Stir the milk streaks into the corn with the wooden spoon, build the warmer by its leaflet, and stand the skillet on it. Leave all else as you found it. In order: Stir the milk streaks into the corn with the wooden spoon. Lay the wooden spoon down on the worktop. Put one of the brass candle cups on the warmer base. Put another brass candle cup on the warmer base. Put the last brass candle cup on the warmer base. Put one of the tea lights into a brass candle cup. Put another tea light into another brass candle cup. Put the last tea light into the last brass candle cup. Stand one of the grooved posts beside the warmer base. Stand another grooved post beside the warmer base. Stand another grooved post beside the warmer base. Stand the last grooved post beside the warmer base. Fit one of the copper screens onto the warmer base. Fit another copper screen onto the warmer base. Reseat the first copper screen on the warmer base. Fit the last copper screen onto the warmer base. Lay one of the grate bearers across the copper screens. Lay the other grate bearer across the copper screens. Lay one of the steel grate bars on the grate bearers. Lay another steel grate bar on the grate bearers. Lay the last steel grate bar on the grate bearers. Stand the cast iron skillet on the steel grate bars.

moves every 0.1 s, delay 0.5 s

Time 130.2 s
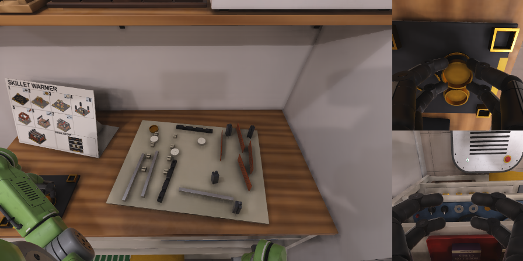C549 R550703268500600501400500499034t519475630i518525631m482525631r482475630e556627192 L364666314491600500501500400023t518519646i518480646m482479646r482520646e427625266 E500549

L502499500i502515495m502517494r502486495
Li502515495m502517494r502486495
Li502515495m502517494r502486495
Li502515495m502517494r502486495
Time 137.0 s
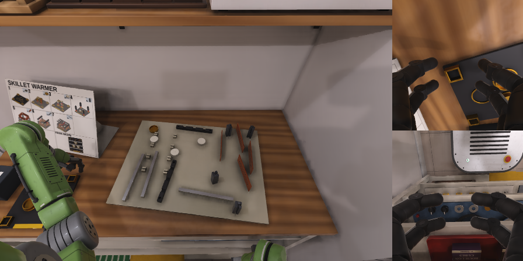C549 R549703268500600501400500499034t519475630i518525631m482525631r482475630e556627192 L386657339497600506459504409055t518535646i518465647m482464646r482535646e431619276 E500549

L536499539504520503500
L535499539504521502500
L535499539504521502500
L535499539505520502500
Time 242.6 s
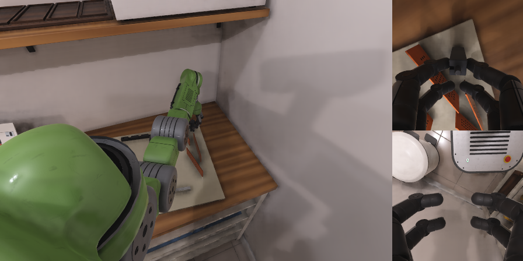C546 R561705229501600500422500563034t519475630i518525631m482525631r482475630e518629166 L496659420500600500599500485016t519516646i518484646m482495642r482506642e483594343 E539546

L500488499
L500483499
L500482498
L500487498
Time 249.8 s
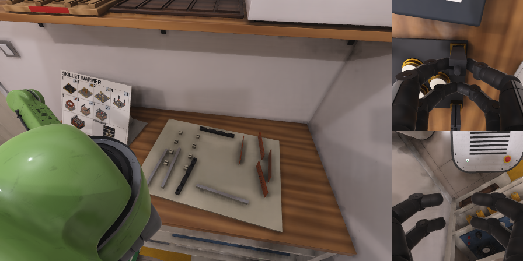C546 R562705229501600500422500563034t519475630i518525631m482525631r482475630e519629166 L361654376501600500514500599015t519515646i518484646m482495642r482505642e417592324 E539546

L502502499499500502500
L502503499
L502503499
L501503499
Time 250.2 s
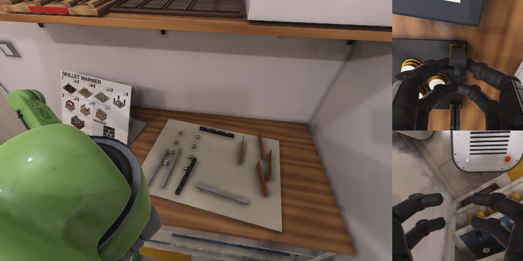C546 R562705229501600500422500563034t519475630i518525631m482525631r482475630e519629166 L361654377500600500514500599015t519515646i518484646m482495642r482505642e417592324 E539546

L501504499
L501505499
L501505499
L501502500
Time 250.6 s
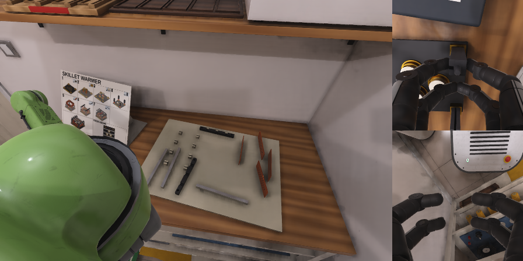C546 R562705229501600500422500563034t519475630i518525631m482525631r482475630e519629166 L361656376499600499514501599015t519515646i518484646m482495642r482505642e418594324 E539546

hold
hold
hold
hold
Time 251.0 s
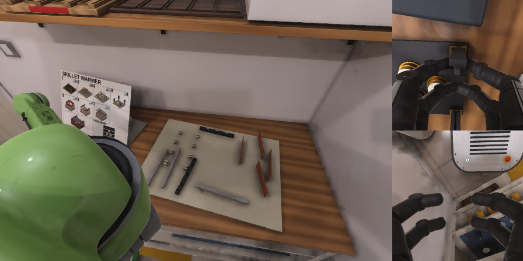C546 R562705229501600500422500563034t519475630i518525631m482525631r482475630e519629166 L361659376499600499514501599015t519515646i518484646m482495642r482505642e418595324 E539546

hold
hold
hold
L502499500t500487495i500520492m500513494r500487494
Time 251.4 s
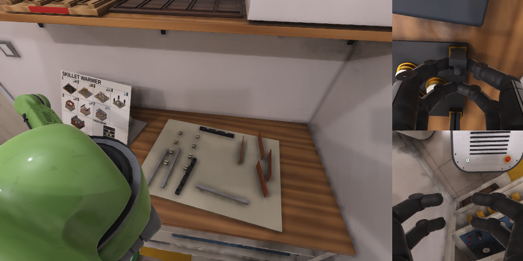C546 R562705229501600500422500563034t519475630i518525631m482525631r482475630e519629166 L361659377499600499514501599015t519515646i518484646m482495642r482505642e418595324 E539546

Lt500499500i500501500m500501500r500499500
Lt500501500i500499500m500499500r500501500
L501500499t500501500i500499500m500499500r500501500
Lt500502499i500499499m500499499r500501499
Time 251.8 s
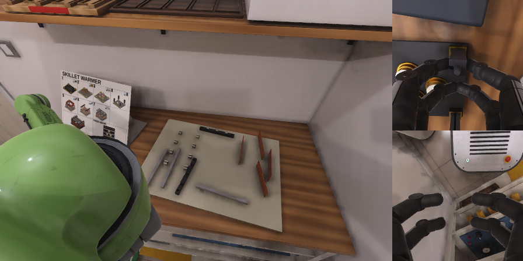C546 R562705229501600500422500563034t519475630i518525631m482525631r482475630e519629166 L361659377499600499514501599015t519515646i518484646m482495642r482505642e418595324 E539546

Lt500502499i500499499m500498499r500502499
Lt500506500i500496500m500490502r500510502
Lt500504501i500495500m500488503r500512503
Lm500489504r500512504
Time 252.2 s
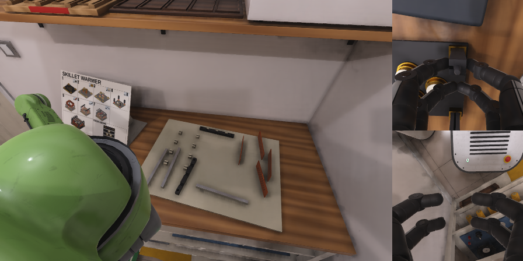C546 R562705229501600500422500563034t519475630i518525631m482525631r482475630e519629167 L361659377499600499514501599019t519517646i518482647m482493643r482507643e418595324 E539546

Li500499500m500493502
Lm500496501r500504501
hold
Lm500498500r500502500
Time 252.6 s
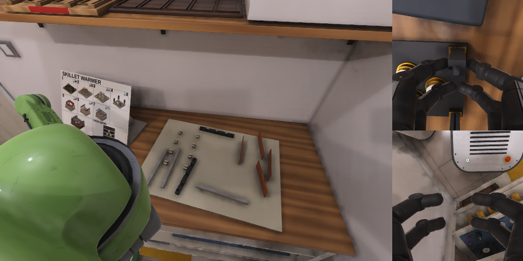C546 R562705229501600500422500563034t519475630i518525631m482525631r482475630e519629166 L361659377499600499514501599026t519521646i518479646m482488643r482512643e418595324 E539546

hold
hold
L501485499
L502471499t500497500i500502500m500502500r500498500
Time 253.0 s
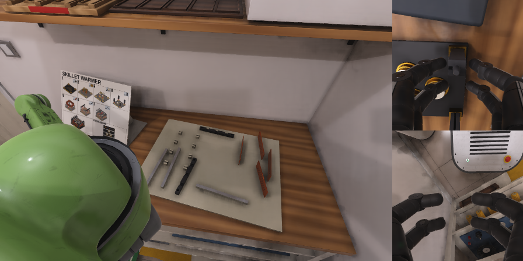C546 R562705229501600500422500563034t519475630i518525631m482525631r482475630e519629166 L361659377499600499514501599030t519523647i518477646m482479646r482521646e418595324 E539546

L509465500500501500500t500495500i500504500m500504500r500496500
L518467501500503500500t500495500
L532477503500506501500t500495500i500504500m500504500r500496500
L545488504500509501500t500496500i500504500m500504500r500496500
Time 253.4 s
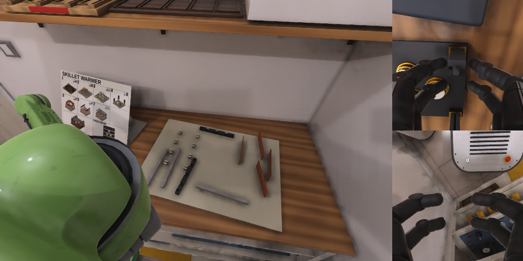C546 R562705229501600500422500563034t519475630i518525631m482525631r482475630e519629166 L361659377499600499514501599029t519523647i518477646m482477646r482523646e418594324 E539546

L554496505500511501500i500504500m500504500r500496500
L556498506500511502500i500504500m500504500r500496500
L557500506500511502500t500493497i500508497m500508497r500492497
L557500505500511501500t500499500i500501500m500501500r500499500
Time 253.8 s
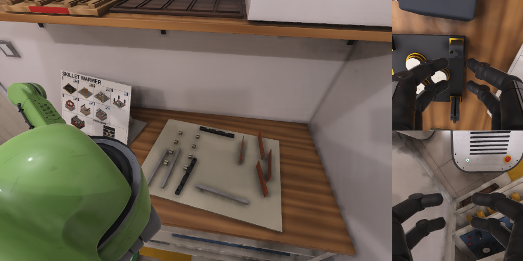C546 R562705229501600500422500563034t519475630i518525631m482525631r482475630e519629167 L366645377498600500517501599021t519518647i518480646m482480646r482520646e423593323 E539546

L556500505500512501500t500495499i500507498m500507498r500493498
L556500506500512501500t500491496i500515494m500515494r500486494
L557500506501511501500t500503501i500498501m500498501r500502501
L557500505501511501500i500493503m500493503
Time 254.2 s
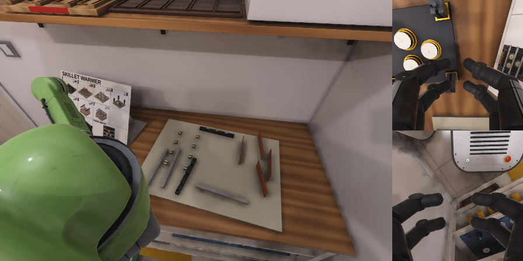C546 R562705229501600500422500563034t519475630i518525631m482525631r482475630e519629166 L388643380494600502532500595013t519514646i518485646m482485646r482515646e438601319 E539546

L556499505501511501500r500507503
L556499505501511501500
L557500505501511501500
L556500505501511501500
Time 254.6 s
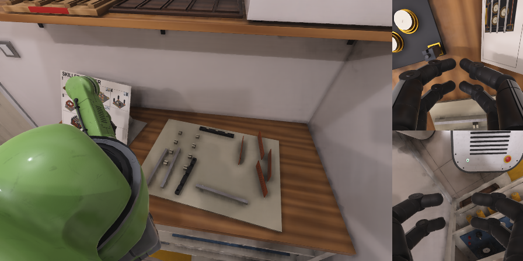C546 R561705229501600500422500563034t519475630i518525631m482525631r482475630e519629166 L412643383492600504547501588000t519507644i518494643m482494643r482506643e452606314 E539546

L555499505502511501500
L555500505502512501500
L555499505502512501500
L555500504501511501500
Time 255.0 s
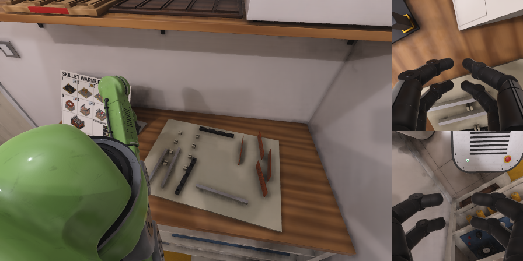C546 R561705229501600500422500563034t519475630i518525631m482525631r482475630e519629166 L436643385490599508561500579012t519514647i518486646m482486646r482513646e462608311 E539546

L555499505502511501500
L555499505502511501500
L555499505502511500500
L555499505502511500500
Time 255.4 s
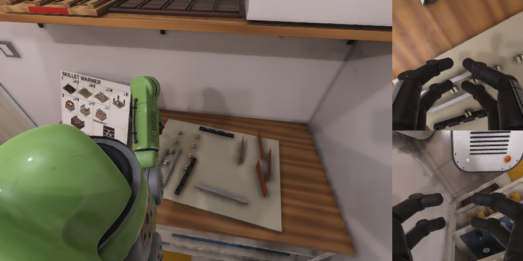C546 R561705229501600500422500563034t519475630i518525631m482525631r482475630e518629166 L459643388489599512574500567012t519514647i518486646m482486647r482514646e471610309 E539546

L554499505503511500500
L555499504503511500500
L555499504503511500500
L554499505503511500500
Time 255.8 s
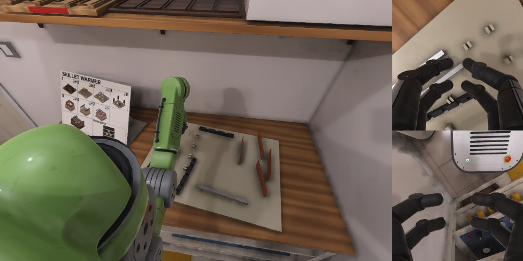C546 R561705229501600500422500563034t519475630i518525631m482525631r482475630e518629166 L483643391488598516584501554012t519514647i518486646m482486647r482514646e479610311 E539546

L554499505503512500500
L554499505503512500500
L554499505503511500500
L554499505503511499500
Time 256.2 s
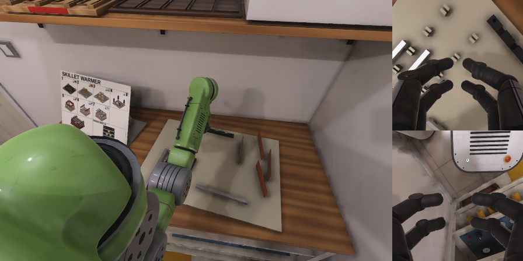C546 R561705229501600500422500563034t519475630i518525631m482525631r482475630e518629166 L507643393490597521592501540012t519514647i518486646m482486647r482514646e489610314 E539546

L554499505503511499500
L553499505503511499500
L553501505504512499500
L553505505504512499500
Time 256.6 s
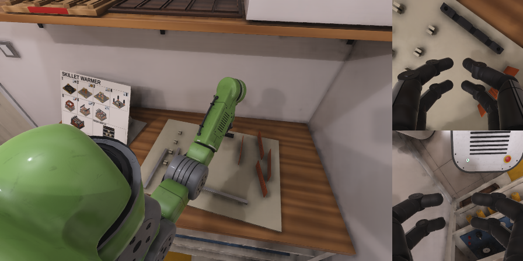C546 R561705229501600500422500563034t519475630i518525631m482525631r482475630e518629166 L531643396493596526597501524012t519514647i518486646m482486647r482514646e500607318 E539546

L550514505503510499500
L544523504503509498500
L532525503502507498500
L520521503502505498500
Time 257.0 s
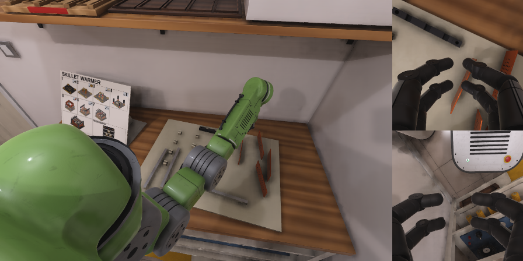C546 R561705229501600500422500563034t519475630i518525631m482525631r482475630e518629166 L555643399497595530600501508012t519514647i518486647m482486647r482514646e512602322 E539546

L509511502
L501504500501501499500
hold
hold
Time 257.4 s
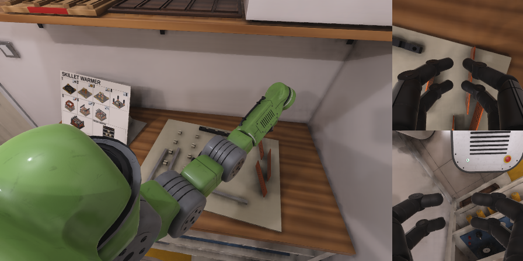C546 R561705229501600500422500563034t519475630i518525631m482525631r482475630e518629166 L575651401502594533600501493012t519514647i518486647m482486647r482514646e522597325 E539546

hold
hold
L498500500
L497500501
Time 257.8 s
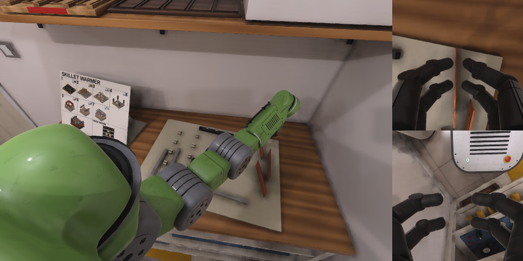C546 R561705229501600500422500563034t519475630i518525631m482525631r482475630e518628166 L580655401503594534599500490012t519514647i518486647m482486647r482514646e523596325 E539546

hold
hold
hold
L499508494
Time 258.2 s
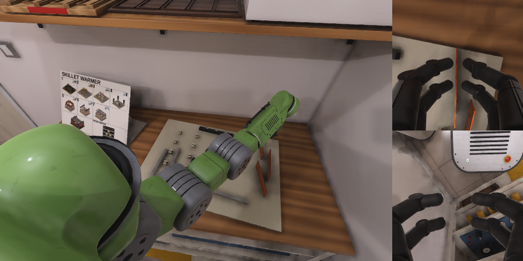C546 R561705229500600500422500563034t519475630i518525631m482525631r482475630e518629166 L579655401504594534599500490012t519514647i518486647m482486647r482514646e523597325 E539546

L499518490
L499522492
L499519496
L499513498
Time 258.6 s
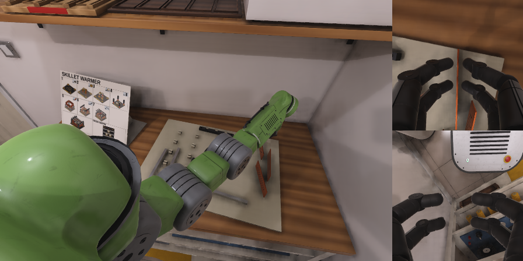C546 R561705229501600500422500563034t519475630i518525631m482525631r482475630e518629166 L579655402504594534599500490012t519514647i518486647m482486647r482514646e523597325 E539546

L499506500
L499501500
hold
Lt500497500i500503500m500503500r500498500
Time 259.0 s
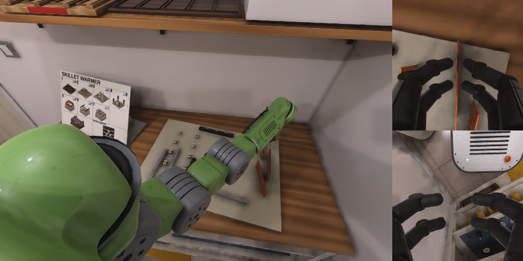C546 R561705229501600500422500563034t519475630i518525631m482525631r482475630e518629166 L579663399504594534599500490012t519514647i518486647m482486647r482514646e522601323 E539546

Lt500495500i500505500m500505500r500496500
Lt500495500m500505500
Lt500495500i500505500m500505500r500496500
Lt500495500i500505500m500505500r500496500
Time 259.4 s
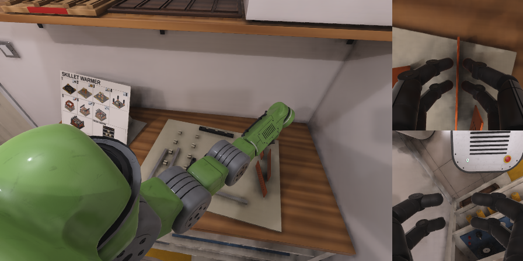C546 R561705229501600500422500563034t519475630i518525631m482525631r482475630e518629166 L579666399504594534599500490012t519514647i518486647m482486647r482514646e522602323 E539546

Lt500498500i500505500m500505500r500496500
Lt500500499i500500499m500500499r500496500
Lt500496498i500505497m500506497r500497498
Lt500490496i500511495m500511495r500491496
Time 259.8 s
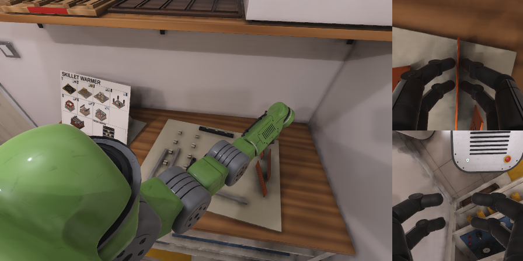C546 R561705229501600500422500563034t519475630i518525631m482525631r482475630e518629166 L579666399504594534599500490003t519509647i518490647m482490647r482510646e522602323 E539546

Lt500487494i500517492m500517492r500485492
Li500518491m500518491r500485492
Li500517492m500517492
L499498499
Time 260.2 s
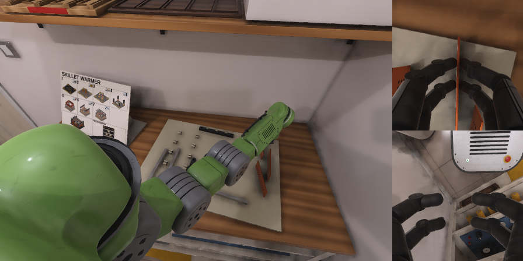C546 R561705229501600500422500563034t519475630i518525631m482525631r482475630e518629166 L579666399504594534599500490001t519508647i518491647m482491647r482508647e522602323 E539546

L499494499
L499488499
L499484499
L499482499
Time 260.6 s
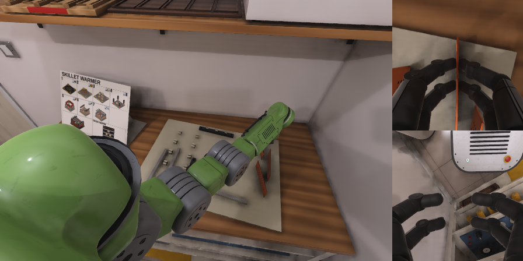C546 R561705229501600500422500563034t519475630i518525631m482525631r482475630e518629166 L579666399504594534599500490000t519506646i518493646m482493646r482507646e522602323 E539546

L499488499
hold
L499499499
hold
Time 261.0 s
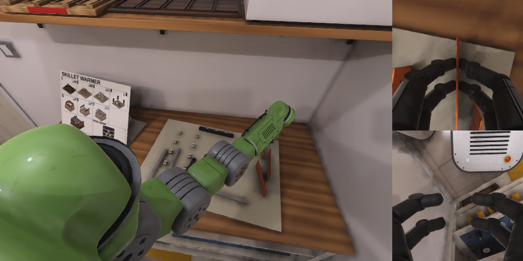C546 R561705229500600500422500563034t519475630i518525631m482525631r482475630e518629166 L579663399504594534599500490000t519506646i518493646m482493646r482507646e522601323 E539546

hold
hold
L499498498
hold
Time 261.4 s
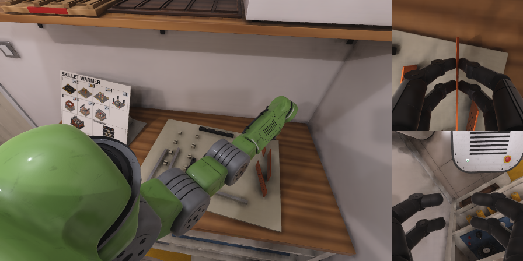C546 R561705229501600500422500563034t519475630i518525631m482525631r482475630e518629166 L579659399504594534599500490000t519506646i518493646m482493646r482507646e522600323 E539546

L499498498
hold
hold
hold
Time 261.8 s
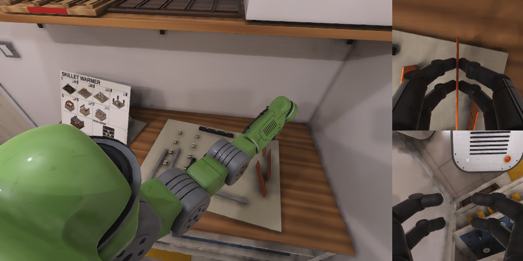C546 R561705229501600500422500563034t519475630i518525631m482525631r482475630e518629166 L579659399504594534599500490000t519506646i518493646m482493646r482507646e522600323 E539546

L490484503500499500500
L479471507500497500500
L467465511500495500500
L458467513499494500500
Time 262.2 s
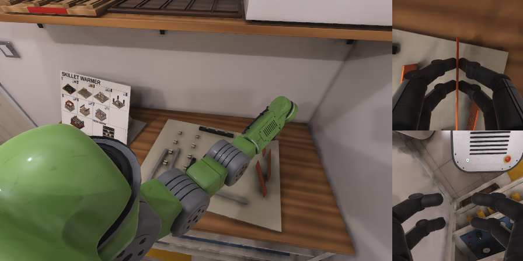C546 R561705229501600500422500563034t519475630i518525631m482525631r482475630e518629166 L579659399504594534599500490000t519506646i518493646m482493646r482507646e522601323 E539546

L453467515499493500500
L451470514500492500500
L449475512500491501500
L447481511499491501500
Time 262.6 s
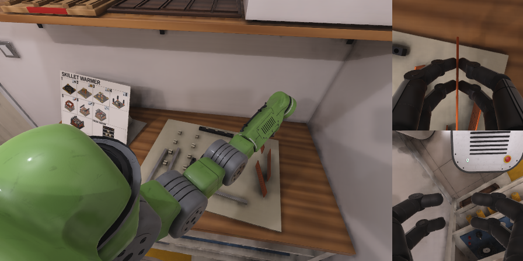C546 R561705229500600500422500563034t519475630i518525631m482525631r482475630e517629166 L573651401503594535600500492000t519506646i518493646m482493646r482507646e517601323 E539546

L445488509499491501500
L443494507500491501500
L442498505500491501500
L442499503499490500500
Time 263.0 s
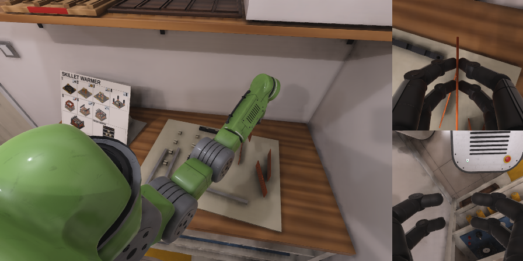C546 R561705229501600500422500563034t519475630i518525631m482525631r482475630e518629166 L553639407500594535600499503000t519506646i518493646m482493646r482507646e508600325 E539546

L442499501499490500500
L442499499500490501500
L443499497500490501500
L443499495499490501500
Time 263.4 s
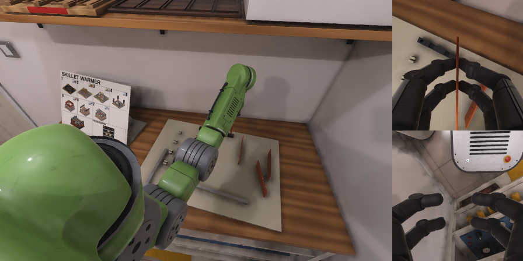C546 R561705229500600500422500563034t519475630i518525631m482525631r482475630e518629166 L530634411495594534599499516000t519506646i518493646m482493646r482507646e498603325 E539546

L442498492499490501500
L443498491500490501500
L444499489500490500500
L444499487500489500500
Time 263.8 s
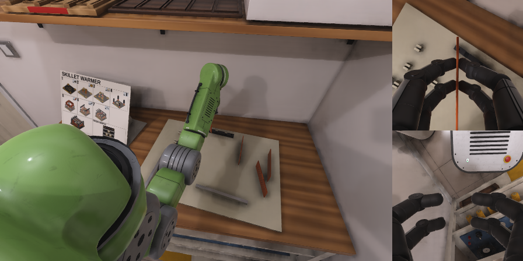C546 R561705229501600500422500563034t519475630i518525631m482525631r482475630e518629166 L505635412491594533596499530000t519506646i518493646m482493646r482507646e487606323 E539546

L444499485499489501500
L445498483499489501500
L446499482500489501500
L447499480500489500500
